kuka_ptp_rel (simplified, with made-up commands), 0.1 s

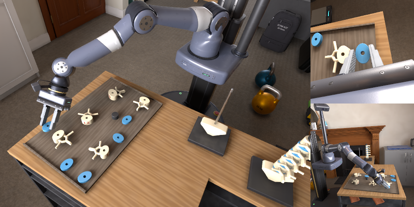R joints 26 87 24 42 42 113, 804 -252 52, 66 18 -73, 27 -96 0, 33. Torso joints 461. Base. Camera 988 310 716, -59 -35 -73, -59 80 9

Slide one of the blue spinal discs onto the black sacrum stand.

PTP_REL {A1 -0.44, A2 -4.38, A3 5.98, A4 1.65, A5 -0.70, A6 -2.64}
GRIP(0.0)
